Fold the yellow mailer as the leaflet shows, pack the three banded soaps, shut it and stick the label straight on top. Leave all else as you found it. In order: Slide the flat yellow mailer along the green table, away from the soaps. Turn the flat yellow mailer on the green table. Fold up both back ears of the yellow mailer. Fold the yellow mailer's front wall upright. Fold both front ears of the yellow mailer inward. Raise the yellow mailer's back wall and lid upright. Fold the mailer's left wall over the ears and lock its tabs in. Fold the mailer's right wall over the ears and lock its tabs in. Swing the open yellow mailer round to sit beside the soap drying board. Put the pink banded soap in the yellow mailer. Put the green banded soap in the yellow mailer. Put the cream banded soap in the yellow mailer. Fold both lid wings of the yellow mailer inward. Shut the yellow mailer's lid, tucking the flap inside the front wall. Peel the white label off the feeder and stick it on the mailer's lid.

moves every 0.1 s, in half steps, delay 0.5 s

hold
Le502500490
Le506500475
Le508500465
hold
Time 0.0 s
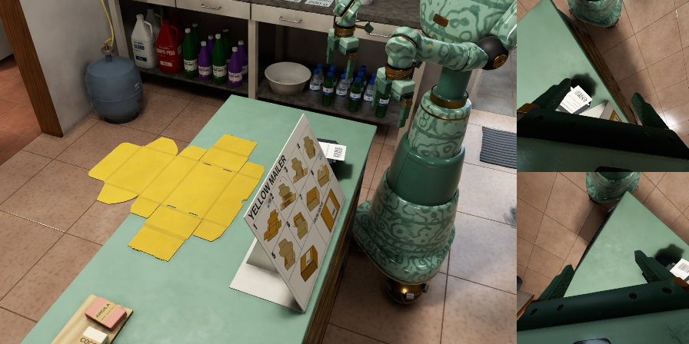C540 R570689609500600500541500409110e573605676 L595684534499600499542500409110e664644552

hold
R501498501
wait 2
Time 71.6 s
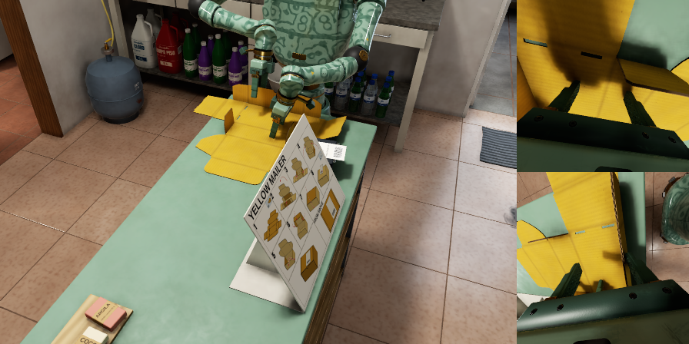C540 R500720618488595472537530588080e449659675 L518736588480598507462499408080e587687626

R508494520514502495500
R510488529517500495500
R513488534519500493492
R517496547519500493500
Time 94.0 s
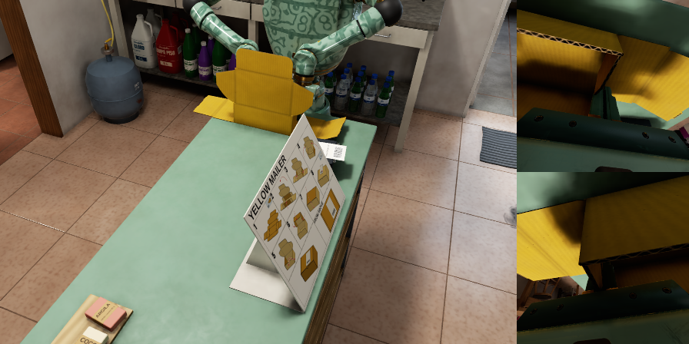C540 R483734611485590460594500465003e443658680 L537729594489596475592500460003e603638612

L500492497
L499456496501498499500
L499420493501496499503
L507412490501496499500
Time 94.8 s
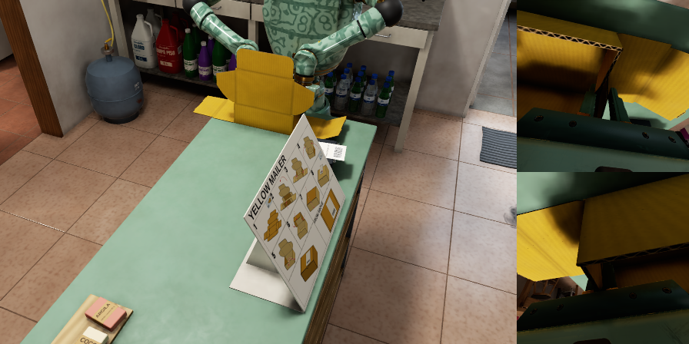C540 R483734611485590459594500466003e443659680 L537727594489597477592500460023e604637612

L601508473507500504500
L597514469510500513500
L592520466511500520495
L587524464509500524500
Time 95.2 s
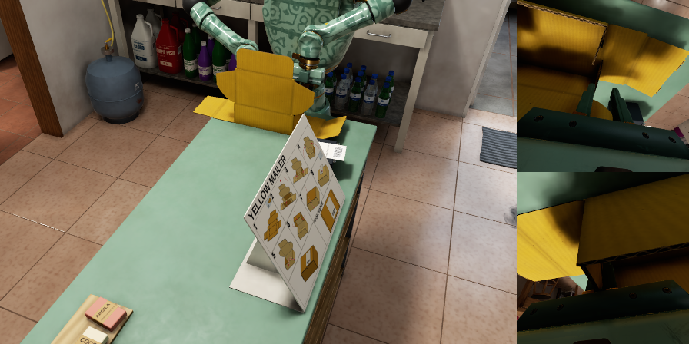C540 R483734611485590459594500466003e443659680 L542712592491597478593500463030e612628614

L579532467509500524494
L560554474507500519500
L542572483504500510500
L520552492
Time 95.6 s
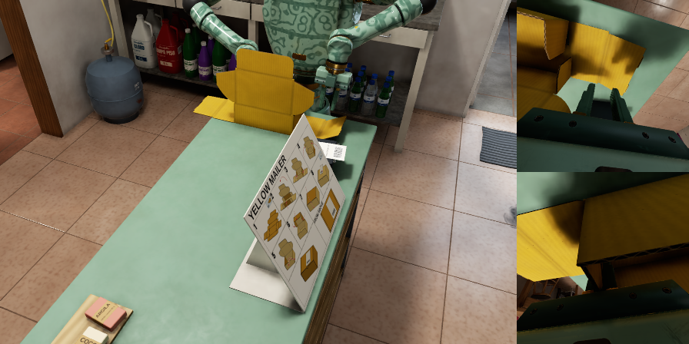C540 R483734611485590459594500466003e443659680 L563713586486598483593507463030e633631617

L506518497
hold
hold
hold
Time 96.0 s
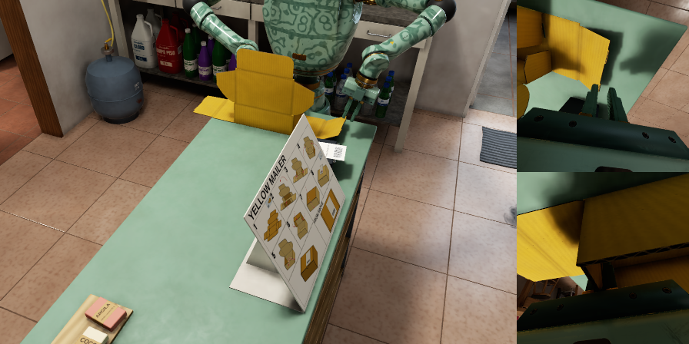C540 R483734611485590459594500466003e443659680 L579720579470595489590524464018e650641623

hold
L499500499
hold
L497500500
hold
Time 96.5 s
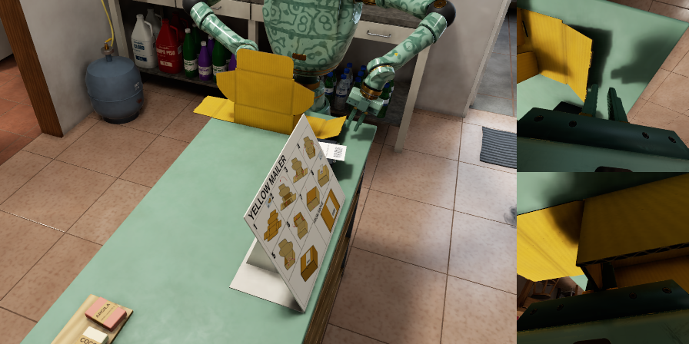C540 R483734611485590459594500466003e443659680 L582727578469594490590526464018e651645624

hold
hold
L500528503500498500500
L498550507e487516493
L490542510501498504500e487514493
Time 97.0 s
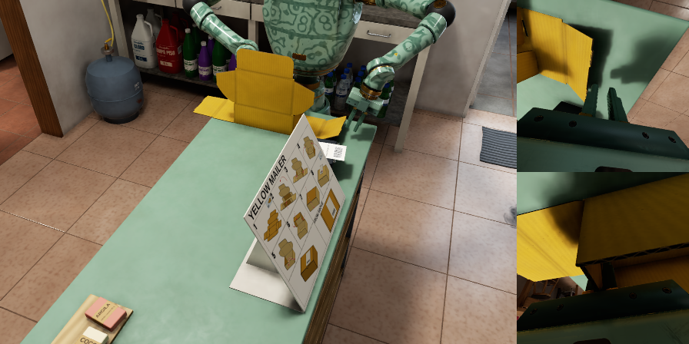C540 R483734611485590459594500466003e443659680 L581727578469594490590526464018e651645623

L479514509503500509497
L470496512505500514500
L464486514507500519500
L456492517508500520500
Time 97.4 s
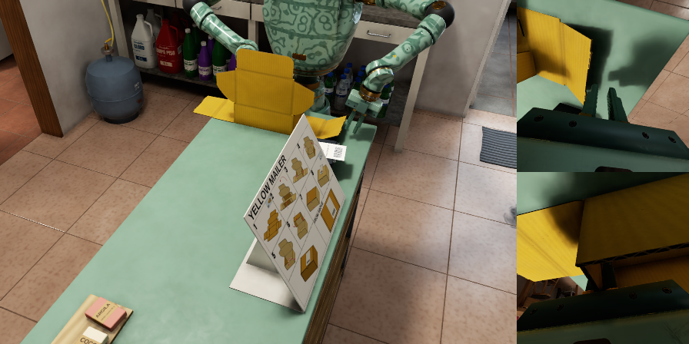C540 R483734611485590459594500466003e443659680 L581731579469594490590526465018e650645623

L446502521508500520500
L441508525507500516500
L444512525505502511511
L453504520505502509500
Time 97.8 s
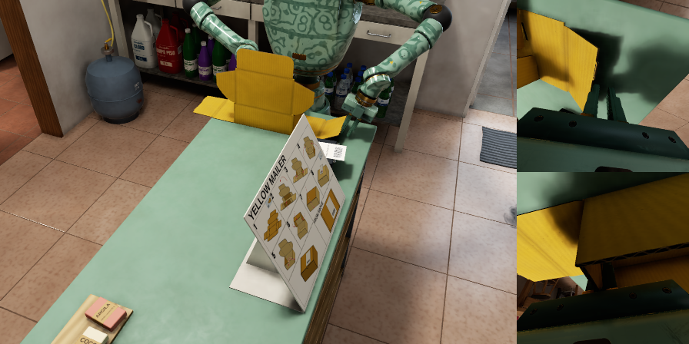C540 R483734611485590459594500466003e443658680 L576733581462592492588534466015e648648622

L469468508504500513526
L466452513508500520500
L453450520509500527509
L437454524509500527500e496504498
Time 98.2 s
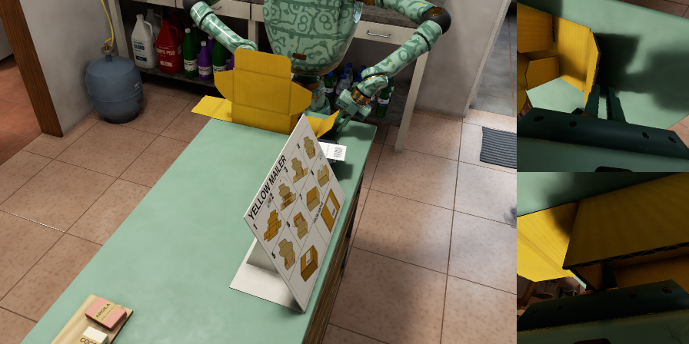C540 R482734611485590459594500465003e443658680 L567732585450587497583546468015e648650622

L430458528509500524500e483502491
L421458530508500517500
L420464532505502511500
L426476529
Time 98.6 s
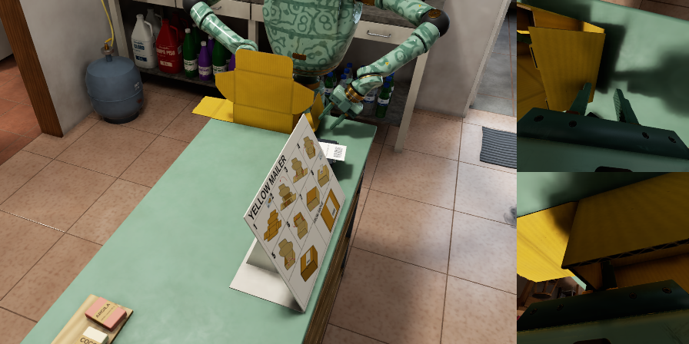C540 R482734611485590459594500465003e443658680 L559726587441580501577557471050e647652622

L440488524499500501500
L464500514492498488500
L484504507485496476500
L494506500483496470500
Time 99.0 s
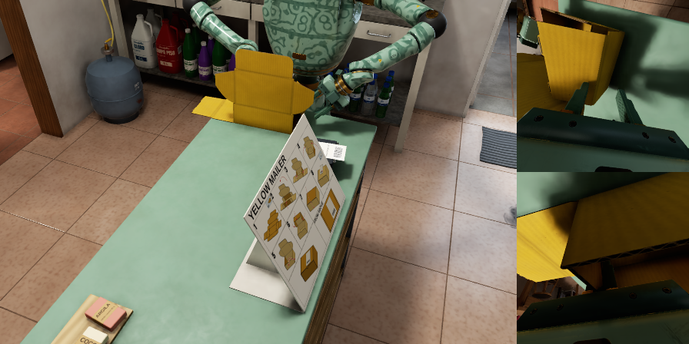C540 R482734611485590459594500465003e443658680 L544717593429570505567570475051e644652620

L496506498483496467500e442446488
L497508497480496467500e448464491
L497510494478496468497e449476493
L497512494478496468500e442478494
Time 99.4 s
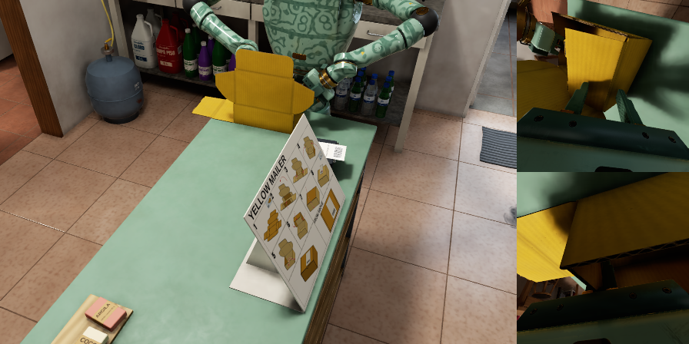C540 R482734611485590459594500465003e443658680 L534716597432573502570566473051e635648616

L497514494478496468494e436476497
L500516494478496468500e439490497
L502518493478498471494e445504497
L504520493480498470500e442500500
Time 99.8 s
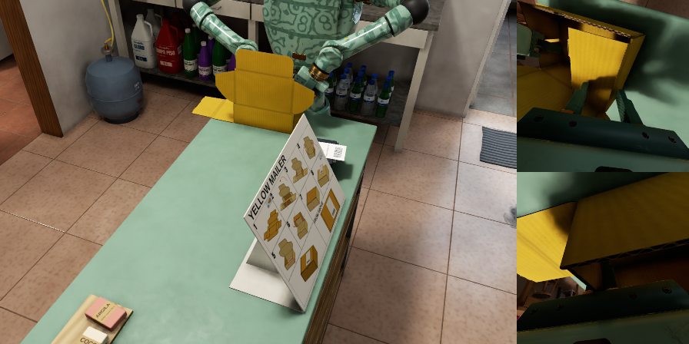C540 R482734611485590459594500465003e443658680 L533717597450586490583544467051e624637614

L504518493480498473484e443504501
L509522495482498484500e469516499
L509528497487500498492e503534494
L510532496493502501500
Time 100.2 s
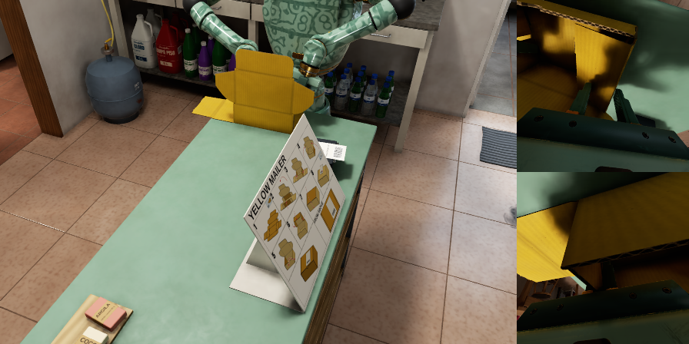C540 R482734611485590459594500465003e443658680 L533720596471592474592519464037e613632613

L510538496
L509546497
L507550499
L504550499503500500496
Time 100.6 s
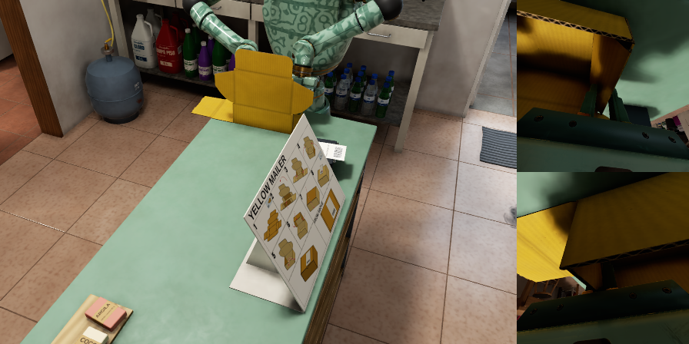C540 R482734611484590459594500465003e443658680 L534722594485591460594500465020e603633613

L503544500
L501530501
L501520501
L501518501501502499500
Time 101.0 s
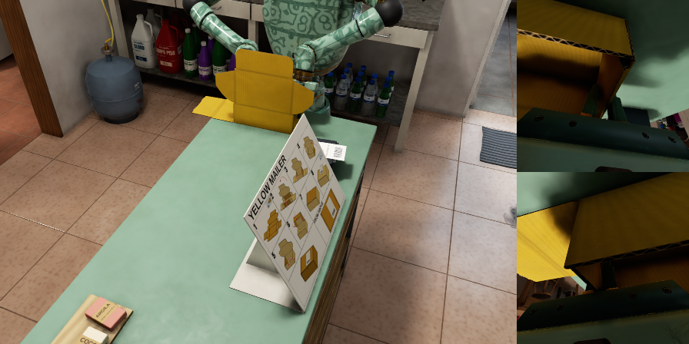C540 R483734611485590459594500465003e443659680 L535728594484589458593500464017e604638612

hold
hold
R499500499500500500500 L499500499500500500500
hold
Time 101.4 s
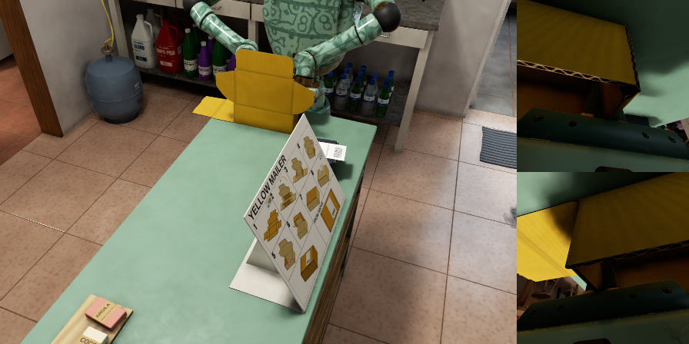C540 R483734611485590459594500466003e443659680 L536733594484589458594500465014e604643612

hold
hold
hold
L503512500499502501503
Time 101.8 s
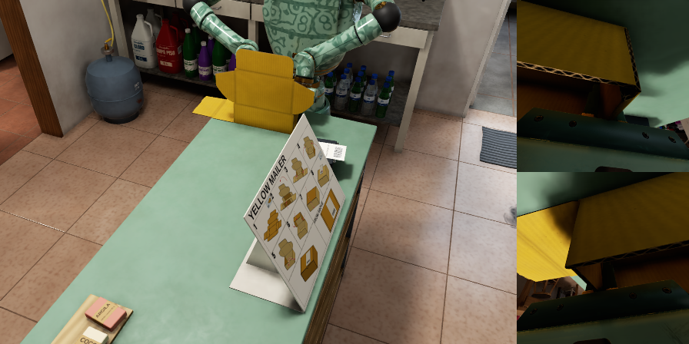C540 R483734611485590459594500466003e443659680 L536733594485590459594499465014e603643612

L504522502
L504522502500502503500
hold
hold
L506516500
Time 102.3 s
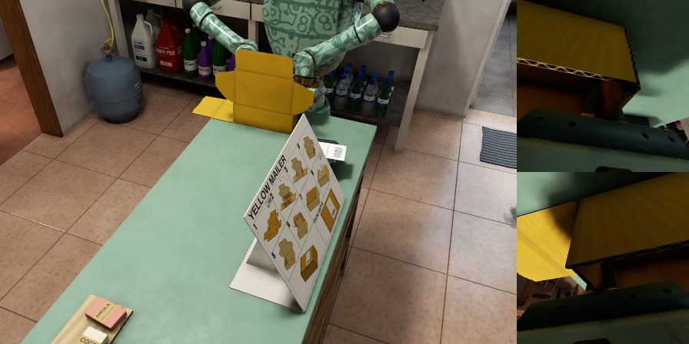C540 R482734611485590459594500465003e443659680 L535732593485590459594499465014e603642612

L506516500496500501500
hold
hold
hold
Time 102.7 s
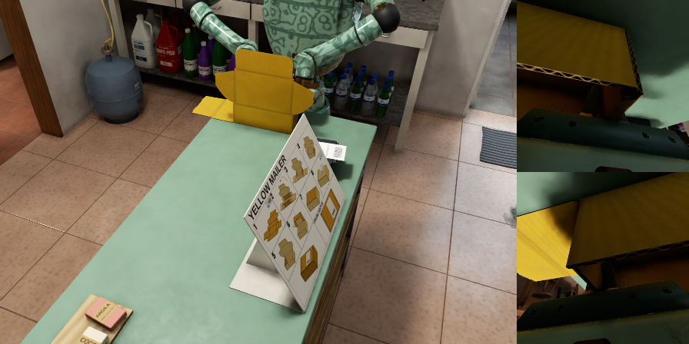C540 R482734611485590459594500465003e443658680 L535733594484590460593501464017e603643612

hold
L506522500496500501484
L504526499e507530499
hold
L503526500
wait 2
L501526501496502504503
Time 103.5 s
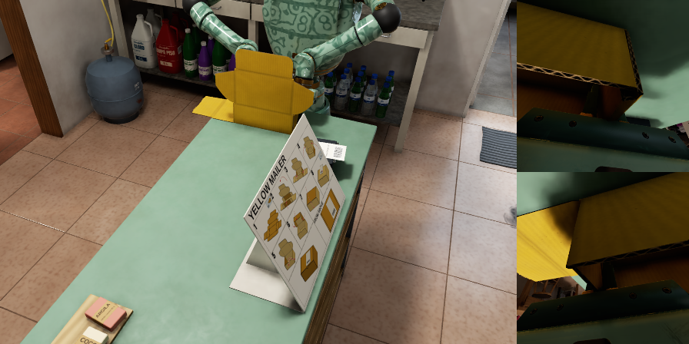C540 R482734611485590459594500465003e443659680 L535734594484591461593501464016e603643612

hold
hold
hold
hold
hold
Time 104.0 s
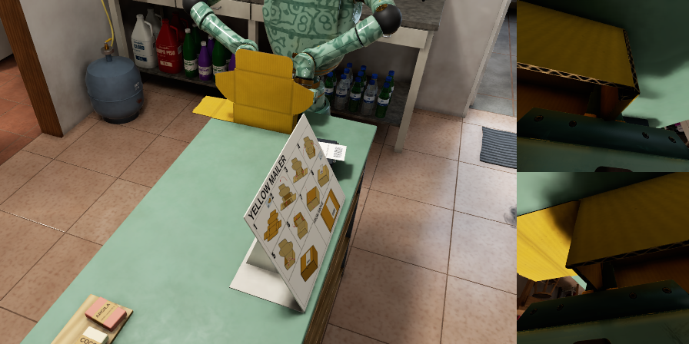C540 R482734611484590459594500465003e443659680 L536734594485591460594500465009e604644612

L504526499493502501487
L504528499
hold
hold
hold
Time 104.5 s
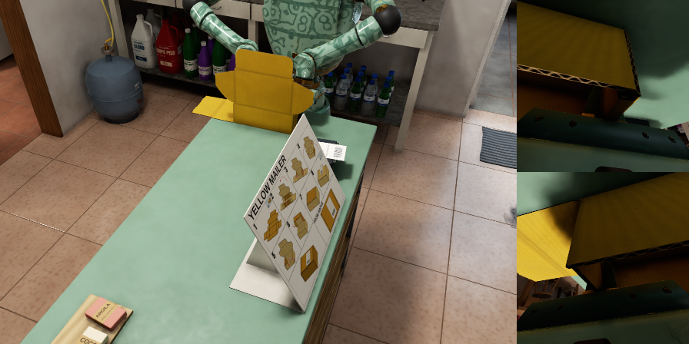C540 R482734611485590459594500465003e443659680 L535734594484591461594501465013e604645611

hold
L500528500494502503500
hold
hold
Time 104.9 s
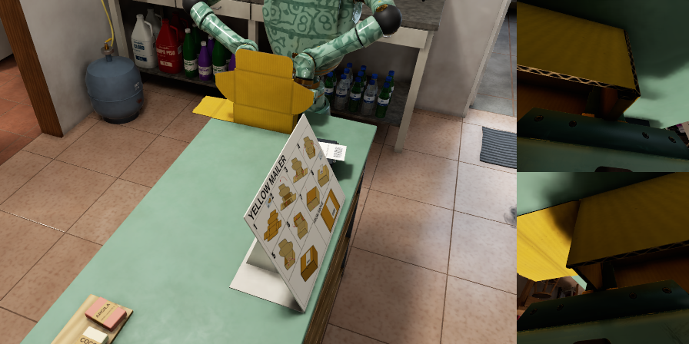C540 R482734611485590459594500465003e443659680 L535734594485591461593500464013e604645611

hold
L500528500496502504510
L500528500496502504503
hold
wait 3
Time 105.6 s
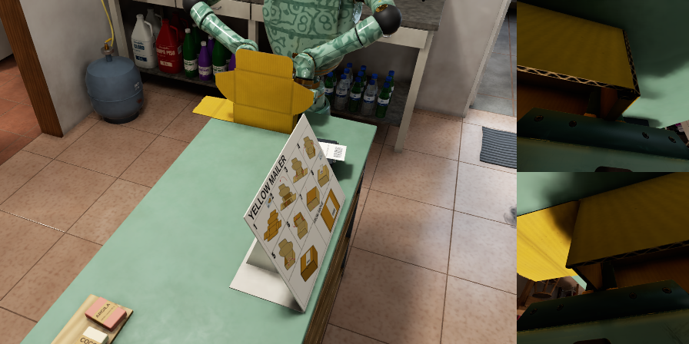C540 R482734611484590459594500465003e443659680 L536734594485591461594500465009e604645612

R501502499500500500519 L506512500493498501500
L507496504
R501500499 L507494504
R501492501 L504496502494500503488
R501454510506500497500
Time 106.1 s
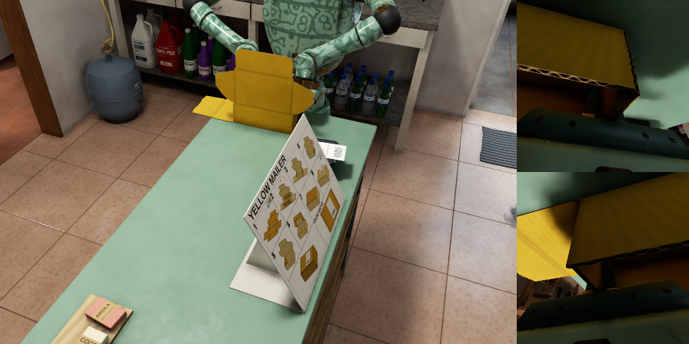C540 R482734611484590459594500465003e443659680 L535734594484591462593501464013e604645611

R502416520511500495503
R496402525514500495500
R485410528516500496504 L500502500
R454442533517500495500
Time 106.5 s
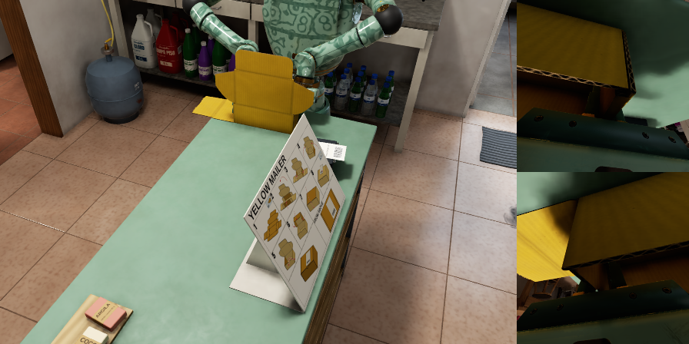C540 R483734611485590459594500465022e443659680 L536733594485590460594500465012e605644611

R424476539520500492504
R405502542519500491500
R404518541515500486500
R415540539504500477500
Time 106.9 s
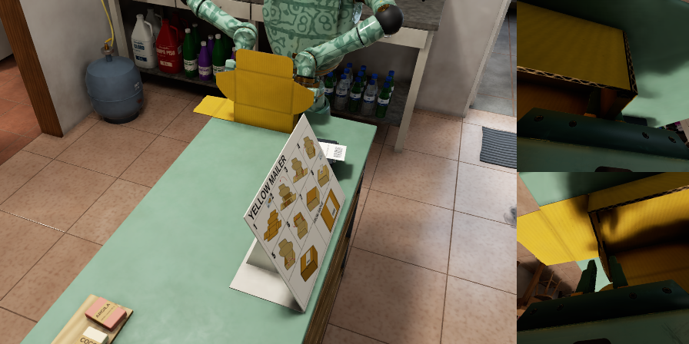C540 R482718615488593466594500466029e440649682 L537733594485590459594500465009e605644611

R425560535494500470503
R430570533488500467500
R434566529488500470500
R457542519492502480500
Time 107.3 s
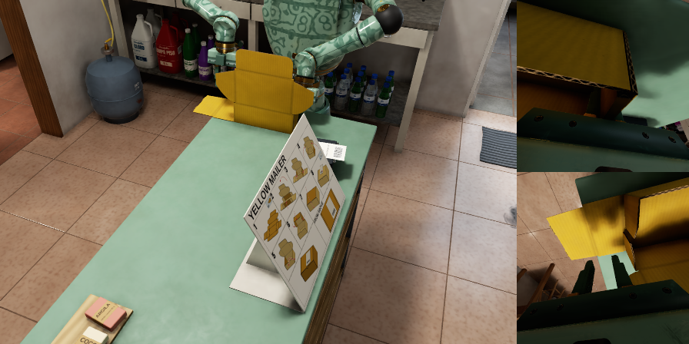C540 R467713623494597477594498466033e432645692 L536733594485590460594500465009e605644611

hold
hold
R503500500
hold
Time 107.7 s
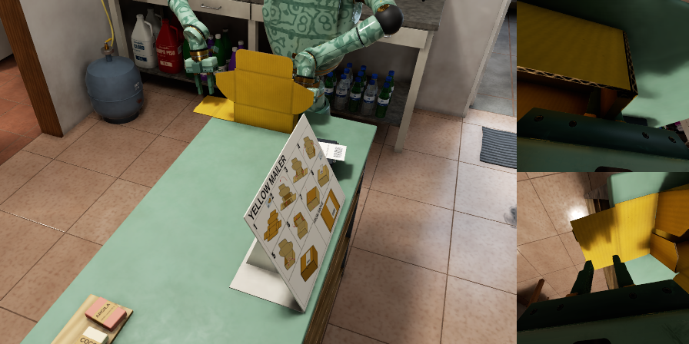C540 R451726630515595473591477467036e423654710 L536733595485590460594500465009e605644611

hold
hold
hold
R501500499
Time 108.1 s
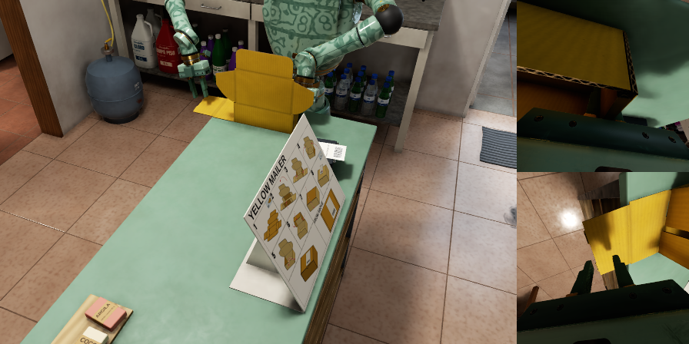C540 R447729632520594471590470467036e422657715 L537733595485590460594500465009e605644611

hold
R503500500
hold
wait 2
R501516501499500499500
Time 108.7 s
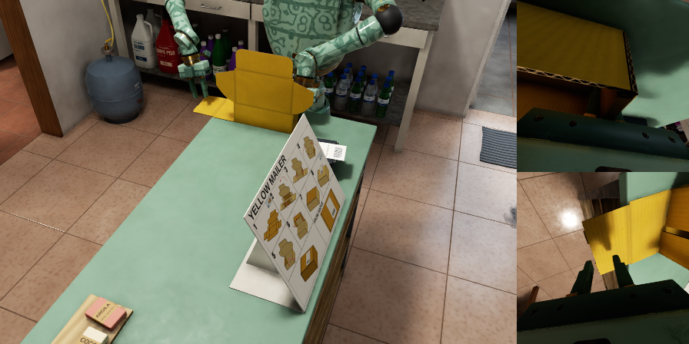C540 R447730632520594471590471467036e422657715 L536733595485590460594500465009e605644611

R503530503497500494500
R503538506497502494500e501512501
R503534506497502494500
R501520504
R503508500
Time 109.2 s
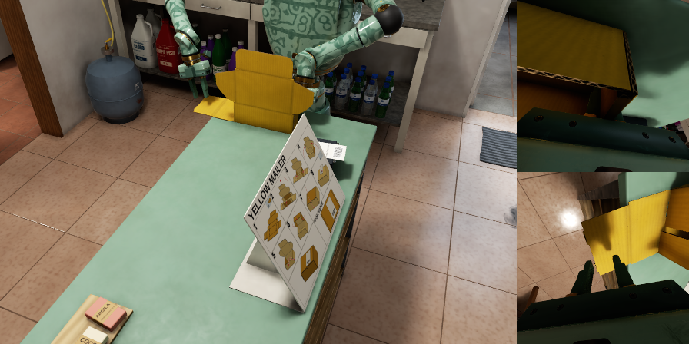C540 R447730632520594471590471467036e422657715 L536733595485590460594500465009e605644611

R513500496
R523498492
R521498494
R514498495
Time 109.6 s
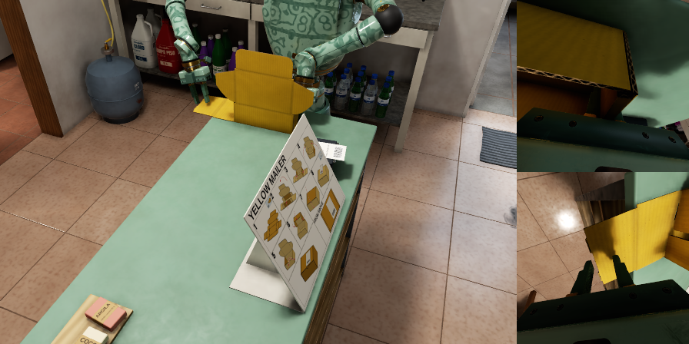C540 R448737632523592469588467466036e422660715 L536733595485590460594500465009e605644611

R513490496500500497500
R513482496
R514472495500500500500
R519466493
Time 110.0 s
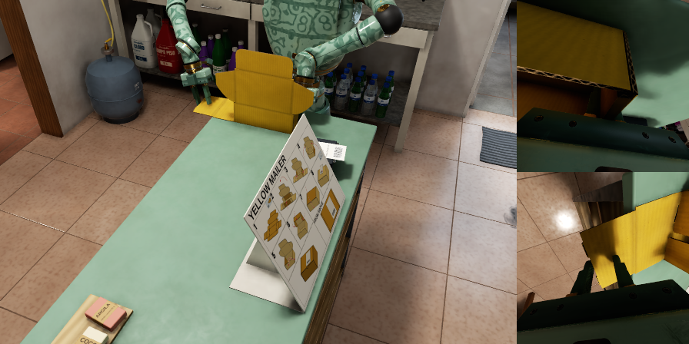C540 R450738632523592469588466466037e423661714 L537733594485590460594500465009e605644611

R524460491501498501500
R531456490501498501500
R539456486501498504500
R541458486501500504500
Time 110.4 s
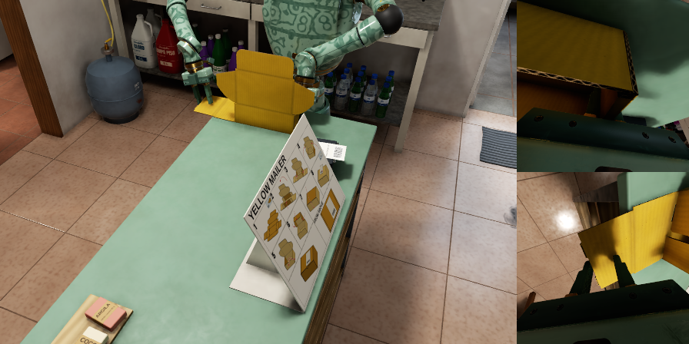C540 R451736631523592469588467466038e423660714 L537733594486590459594499465009e605644611

R546464484501500507500
R541470486503500509497
R497470500
R446472515501500501493
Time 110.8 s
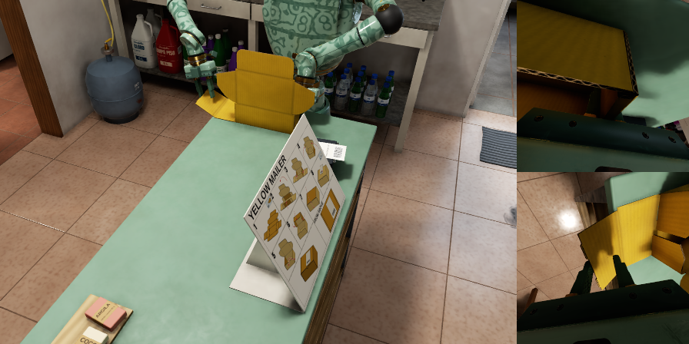C540 R454728630520593471589470465037e423656712 L537733594485590459594499465009e605644611

R412494526
R404520527499498499491
R422548522500498497500
R441562517500500497500
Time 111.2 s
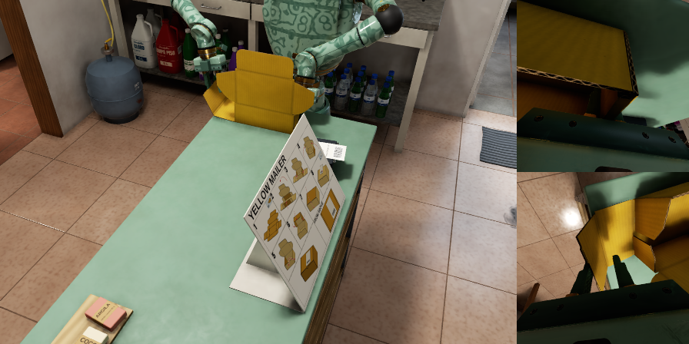C540 R462721627515595472590475465034e425653706 L537733594485590459594500465009e605644611

R469544510
R489516505
Re500492500
hold
